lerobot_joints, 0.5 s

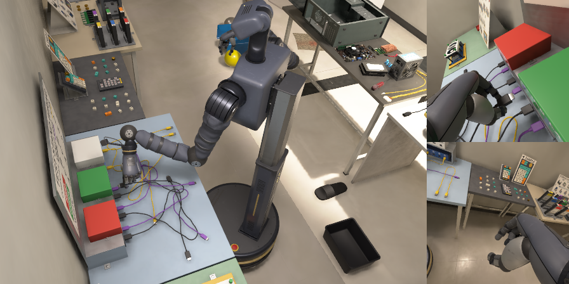R joints -16 50 40 121 84 -90 -12, 367 -397 294, -9 18 -98, 90 43 0, 16, tips 15 25 125, 15 69 126, 7 43 74, -10 40 66, -22 39 60. L joints 12 4 25 102 -47 -114 99, 368 496 131, 11 20 -97, 77 -64 -5, 5, tips 16 -34 124, 15 -63 126, 7 -45 63, -10 -43 56, -22 -42 50. Torso joints 821. Base. Camera -358 1142 1423, 30 -60 -74, -87 -49 5
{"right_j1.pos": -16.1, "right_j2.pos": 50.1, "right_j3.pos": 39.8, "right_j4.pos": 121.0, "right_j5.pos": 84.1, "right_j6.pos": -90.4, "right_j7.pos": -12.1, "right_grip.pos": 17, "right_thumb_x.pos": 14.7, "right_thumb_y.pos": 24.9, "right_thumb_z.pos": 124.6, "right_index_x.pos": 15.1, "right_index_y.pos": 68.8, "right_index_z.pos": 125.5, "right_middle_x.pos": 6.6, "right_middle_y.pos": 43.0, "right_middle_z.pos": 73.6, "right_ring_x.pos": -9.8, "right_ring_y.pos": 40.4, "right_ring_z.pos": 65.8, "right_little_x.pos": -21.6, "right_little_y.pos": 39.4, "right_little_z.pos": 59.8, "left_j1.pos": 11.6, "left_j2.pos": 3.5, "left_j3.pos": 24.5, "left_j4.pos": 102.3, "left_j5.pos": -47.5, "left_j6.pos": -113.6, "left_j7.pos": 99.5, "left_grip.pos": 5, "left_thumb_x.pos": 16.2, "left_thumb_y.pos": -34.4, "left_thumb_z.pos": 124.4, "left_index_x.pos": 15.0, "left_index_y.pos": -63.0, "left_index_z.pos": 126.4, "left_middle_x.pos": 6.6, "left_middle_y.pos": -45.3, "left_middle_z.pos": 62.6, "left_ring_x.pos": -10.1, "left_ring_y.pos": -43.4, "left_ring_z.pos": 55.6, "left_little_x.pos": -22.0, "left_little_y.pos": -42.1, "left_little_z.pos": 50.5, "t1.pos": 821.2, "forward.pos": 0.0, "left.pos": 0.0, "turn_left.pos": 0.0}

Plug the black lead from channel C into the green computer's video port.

{"right_j1.pos": -16.1, "right_j2.pos": 50.1, "right_j3.pos": 39.8, "right_j4.pos": 121.0, "right_j5.pos": 84.1, "right_j6.pos": -90.4, "right_j7.pos": -12.1, "right_grip.pos": 16, "right_thumb_x.pos": 14.8, "right_thumb_y.pos": 25.4, "right_thumb_z.pos": 124.2, "right_index_x.pos": 14.9, "right_index_y.pos": 69.0, "right_index_z.pos": 125.5, "right_middle_x.pos": 6.6, "right_middle_y.pos": 43.2, "right_middle_z.pos": 73.8, "right_ring_x.pos": -9.9, "right_ring_y.pos": 40.4, "right_ring_z.pos": 65.7, "right_little_x.pos": -21.3, "right_little_y.pos": 39.2, "right_little_z.pos": 59.3, "left_j1.pos": 15.0, "left_j2.pos": 5.4, "left_j3.pos": 25.5, "left_j4.pos": 96.6, "left_j5.pos": -47.3, "left_j6.pos": -112.3, "left_j7.pos": 100.3, "left_grip.pos": 0, "left_thumb_x.pos": 18.2, "left_thumb_y.pos": -57.5, "left_thumb_z.pos": 115.4, "left_index_x.pos": 20.1, "left_index_y.pos": -36.5, "left_index_z.pos": 115.9, "left_middle_x.pos": 6.5, "left_middle_y.pos": -45.4, "left_middle_z.pos": 62.1, "left_ring_x.pos": -10.2, "left_ring_y.pos": -43.6, "left_ring_z.pos": 55.5, "left_little_x.pos": -21.3, "left_little_y.pos": -41.3, "left_little_z.pos": 50.9, "t1.pos": 821.2, "forward.pos": 0.2, "left.pos": 0.0, "turn_left.pos": 0.0}
